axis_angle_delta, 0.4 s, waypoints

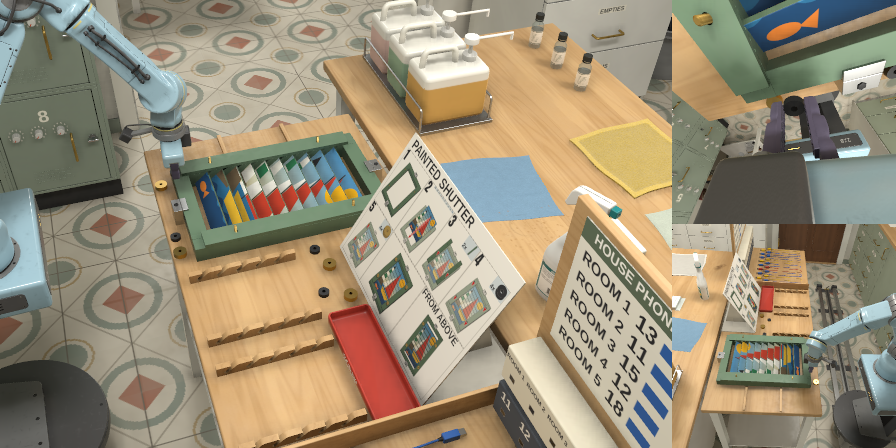R 493 63 917, 0 0 -100, -12 -99 0, 21. Base. Camera 329 -1312 1968, 28 69 -67, 93 -36 2

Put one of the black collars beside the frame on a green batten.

position: 7.7 3.8 0.8; rotation: 0.42 0.67 0.61 0.1; gripper: 0.0
base: 0.0 0.0 0.0
